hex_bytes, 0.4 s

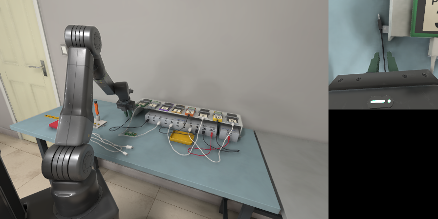R -217 477 971, 7 94 33, 98 0 -21, 19. Base. Camera 505, 2 40 92, 100 -5 0

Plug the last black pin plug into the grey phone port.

7D2808880800800800FFF800800800
